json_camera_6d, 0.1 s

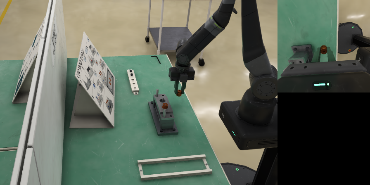R 194 -7 1532, -4 82 57, 99 -5 15, 22. Base. Camera 917, 4 -83 -56
{"arm": {"position": [0.194, -0.007, 1.532], "rotation": [-0.150, -0.565, 0.811, 0.988, -0.051, 0.147], "gripper": 0.022}, "base": [0.000, 0.000, 0.000]}

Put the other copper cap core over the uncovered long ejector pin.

{"arm": {"position": [0.169, -0.014, 1.491], "rotation": [-0.151, -0.562, 0.813, 0.988, -0.052, 0.147], "gripper": 0.000}, "base": [0.000, 0.000, 0.000]}
